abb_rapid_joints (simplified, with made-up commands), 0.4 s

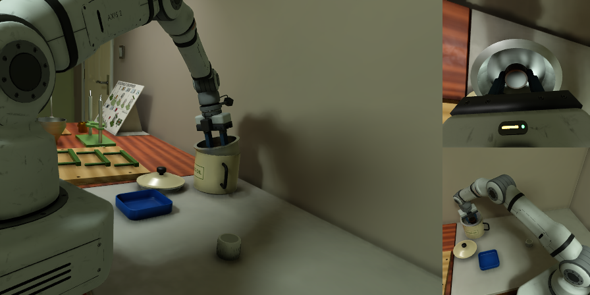R joints -18 61 63 -17 51 28, 761 176 123, 17 -18 -97, -2 -98 18, 46. Torso joints 583. Base. Camera -94 -442 370, 80 57 -22, 59 -80 8
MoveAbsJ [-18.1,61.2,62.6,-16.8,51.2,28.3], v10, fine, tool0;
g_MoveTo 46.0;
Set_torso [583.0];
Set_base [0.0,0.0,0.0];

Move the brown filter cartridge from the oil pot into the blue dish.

MoveAbsJ [-17.6,61.4,61.5,-14.5,52.6,26.3], v30, fine, tool0;
g_MoveTo 36.2;
